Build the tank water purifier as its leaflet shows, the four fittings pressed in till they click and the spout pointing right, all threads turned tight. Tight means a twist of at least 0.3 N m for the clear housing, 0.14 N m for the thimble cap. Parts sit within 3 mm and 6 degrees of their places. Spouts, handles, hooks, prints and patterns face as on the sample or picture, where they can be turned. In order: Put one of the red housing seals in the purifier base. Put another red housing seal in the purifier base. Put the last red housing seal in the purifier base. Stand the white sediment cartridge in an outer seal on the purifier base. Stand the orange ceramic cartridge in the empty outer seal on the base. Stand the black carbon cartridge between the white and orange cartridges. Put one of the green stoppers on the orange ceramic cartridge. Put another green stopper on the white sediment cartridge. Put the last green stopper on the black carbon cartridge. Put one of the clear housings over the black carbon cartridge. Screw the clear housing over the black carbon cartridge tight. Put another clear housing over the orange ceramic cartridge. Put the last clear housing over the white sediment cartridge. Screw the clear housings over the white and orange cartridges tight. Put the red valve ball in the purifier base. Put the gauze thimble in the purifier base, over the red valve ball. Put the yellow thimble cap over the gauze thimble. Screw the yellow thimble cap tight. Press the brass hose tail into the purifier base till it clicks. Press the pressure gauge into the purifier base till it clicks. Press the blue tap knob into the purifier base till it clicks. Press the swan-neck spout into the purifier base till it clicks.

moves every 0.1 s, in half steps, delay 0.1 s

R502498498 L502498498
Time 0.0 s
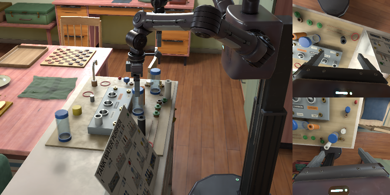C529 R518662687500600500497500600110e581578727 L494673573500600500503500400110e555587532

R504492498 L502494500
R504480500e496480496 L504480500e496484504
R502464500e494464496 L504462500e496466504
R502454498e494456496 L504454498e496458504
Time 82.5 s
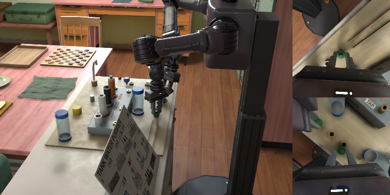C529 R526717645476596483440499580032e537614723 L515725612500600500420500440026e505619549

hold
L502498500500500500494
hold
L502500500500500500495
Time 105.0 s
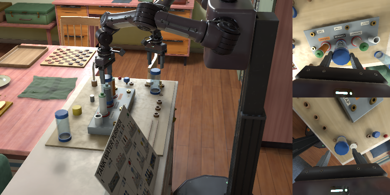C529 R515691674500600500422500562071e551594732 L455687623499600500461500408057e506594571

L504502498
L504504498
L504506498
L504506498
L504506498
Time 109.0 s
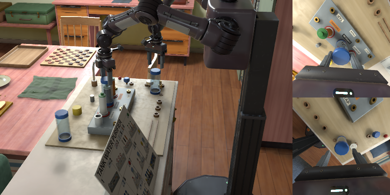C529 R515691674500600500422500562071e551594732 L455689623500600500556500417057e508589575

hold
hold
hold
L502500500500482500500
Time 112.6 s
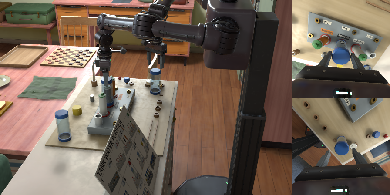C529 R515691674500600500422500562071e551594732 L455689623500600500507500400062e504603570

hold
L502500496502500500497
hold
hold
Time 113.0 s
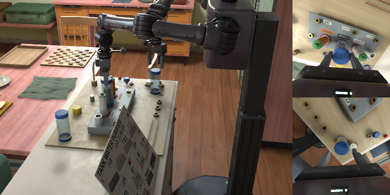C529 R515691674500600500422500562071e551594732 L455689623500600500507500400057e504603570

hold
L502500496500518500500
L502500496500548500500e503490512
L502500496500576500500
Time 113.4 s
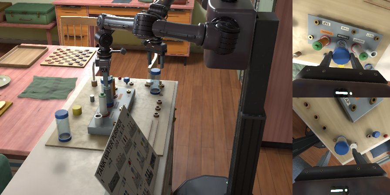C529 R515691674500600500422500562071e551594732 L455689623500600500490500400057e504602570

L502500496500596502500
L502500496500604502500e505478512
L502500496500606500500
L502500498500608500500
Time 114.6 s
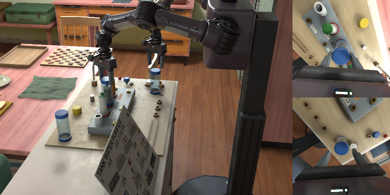C529 R515691674500600500422500562071e551594732 L455689623501600500441501581057e507593573

L504498498502606502500e498508504
L504498496502606502500e498506504
L504498496502608502500e498504504
L504498496502608502500e498504504
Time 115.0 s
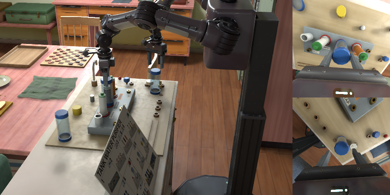C529 R515691674500600500422500562071e551594732 L455689623500600500519500598057e507593573

L504498496502606502500e499504506
L504498496502606500500e498508504
L504498496502608500500e499506506
L504498496502608500500e501502506
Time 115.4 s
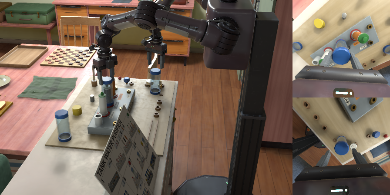C529 R515691674500600500422500562071e551594732 L455689623500600500585500553057e507593573

L504498496502606500500e499508506
L504498496500606500500e499508506
L504498496500606500500e499508508
L504498496500606500500
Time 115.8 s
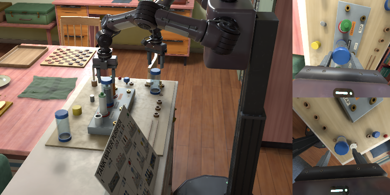C529 R515691674500600500422500562071e551594732 L455689623500600500597500474057e507593573

L504498496502608500500
L504498496500600500500
L502498496500586502500
L504498496500560500500
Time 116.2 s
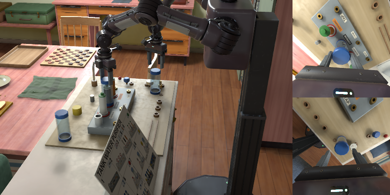C529 R515691674500600500422500562071e551594732 L455690623500600500553500415057e509588575

L504498496500528500500
hold
hold
L502498496500498500509
hold
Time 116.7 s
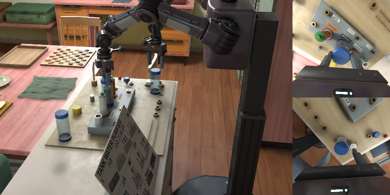C529 R515691674500600500422500562071e551594732 L455690623500600500542500409057e509587576

hold
hold
L504498498500494500500
L504498500500468500500
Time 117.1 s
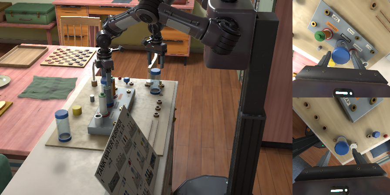C529 R515691674500600500422500562071e551594732 L455689623500600500543500410066e509587576

L504500500500436500500
L504500498500412500500
L502498496500398500500
L502498496500392500500
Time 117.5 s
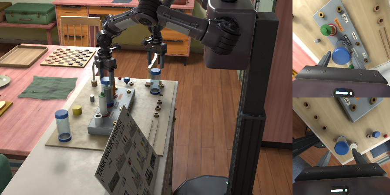C529 R515691674500600500422500562071e551594732 L455689623500600500583500444066e507592573

L502500498500390500500
L504500498500390500500
L504498496500390500500
L504498496500392500500
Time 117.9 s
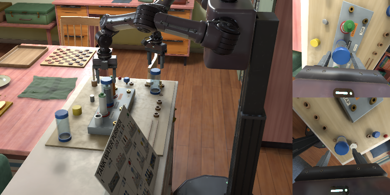C529 R515691674500600500422500562071e551594732 L455689623500600500597500525066e505598571

L502500498500392500500e498514504
L504500498500390500500e501502508
L504498498500390500500e501502508
L504498498500390500500e499510508
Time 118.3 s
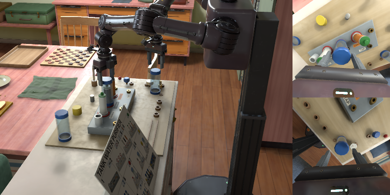C529 R515691674500600500422500562071e551594732 L455690623500600500546500589066e505599570

L502498498500390500500e501504508
L502498496500390500500e501502508
L504498496500390500500e500504504
L504500496500390500500e500504504
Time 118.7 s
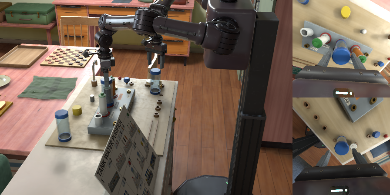C529 R515691674500600500422500562071e551594732 L455689623500600500464500593066e505599570

L504498498500392500500e501502510
L504498498500392500500e501502510
L504498498500390500500e499510510
L502498498500388500500e499510510
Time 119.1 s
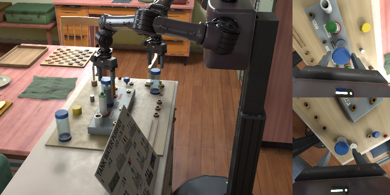C529 R515691674500600500422500562071e551594732 L455690623500600500407500536066e505600570

L502500498502390500500e501502506
L504500498502390500500e501502506
L504498496500392500500e501504506
L504498496500404498500e501504508
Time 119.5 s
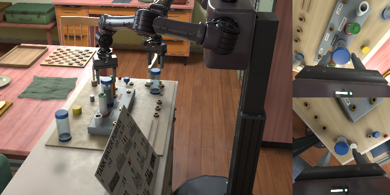C529 R515691674500600500422500562071e551594732 L455690623500600500412500453066e505600570

L504498498500422498497e501504510
L504498498500456500496
hold
hold
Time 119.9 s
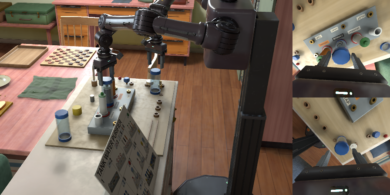C529 R515691674500600500422500562071e551594732 L455689623500600500442500418062e505600570

L502500498500500500497
hold
L504498498500500500497
hold
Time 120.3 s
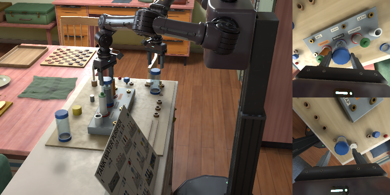C529 R515691674500600500422500562071e551594732 L455690623500600500442500418057e505600571

L504498496500506500500
L504498496500532500500
L504498496500564500500
L504498496500590500500e507478513
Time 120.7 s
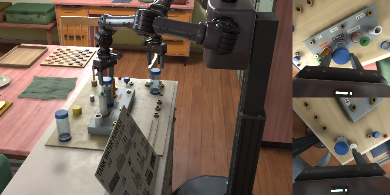C529 R515691674500600500422500562071e551594732 L455690623500600500429500429057e505599571

L504498496502604500500
L504498496500610500500
L504498496500612502500
L504498496500610502500e501498510
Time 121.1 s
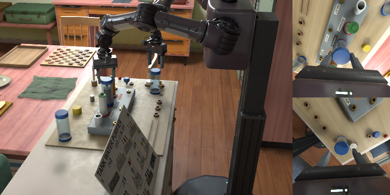C529 R515691674500600500422500562071e551594732 L455690623500600500400500502057e507593573

L502498496500610502500e498508504
L504498496500610502500e499506506
L502498496500610502500e499506508
L502498496500610502500e499508506
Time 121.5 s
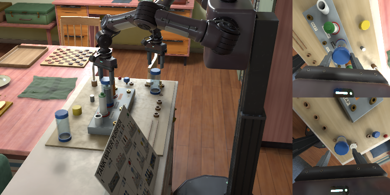C529 R515691674500600500422500562071e551594732 L455690623500600500435500576057e507593573

L502498496500610502500e501504506
L502498496500612502500e501504506
L502498496500612500500e501504506
L504498496500610500500e501502506
